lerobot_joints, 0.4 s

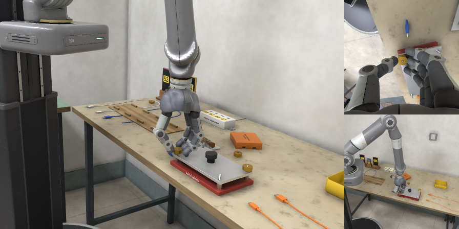R joints -9 48 0 124 -4 10 -38, 465 70 65, 0 0 -100, 69 72 0, 22, tips 0 -21 175, 30 17 176, 0 25 178, -30 17 176. Torso joints 888. Base. Camera 874 -800 458, -42 86 -30, 89 46 5
{"j1.pos": -9.3, "j2.pos": 47.8, "j3.pos": 0.4, "j4.pos": 123.6, "j5.pos": -3.6, "j6.pos": 9.8, "j7.pos": -38.0, "grip.pos": 15, "thumb_x.pos": 0.0, "thumb_y.pos": -21.1, "thumb_z.pos": 174.7, "index_x.pos": 30.3, "index_y.pos": 17.0, "index_z.pos": 176.5, "middle_x.pos": 0.0, "middle_y.pos": 24.7, "middle_z.pos": 178.2, "ring_x.pos": -30.3, "ring_y.pos": 17.4, "ring_z.pos": 176.5, "t1.pos": 887.6, "forward.pos": 0.0, "left.pos": 0.0, "turn_left.pos": 0.0}

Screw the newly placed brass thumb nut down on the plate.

{"j1.pos": -15.4, "j2.pos": 47.9, "j3.pos": -5.9, "j4.pos": 123.6, "j5.pos": 24.8, "j6.pos": 11.1, "j7.pos": -15.1, "grip.pos": 5, "thumb_x.pos": 0.0, "thumb_y.pos": -14.1, "thumb_z.pos": 172.7, "index_x.pos": 30.3, "index_y.pos": 17.5, "index_z.pos": 176.5, "middle_x.pos": 0.0, "middle_y.pos": 16.9, "middle_z.pos": 176.1, "ring_x.pos": -30.3, "ring_y.pos": 17.8, "ring_z.pos": 176.5, "t1.pos": 886.8, "forward.pos": -0.2, "left.pos": 0.0, "turn_left.pos": 0.0}
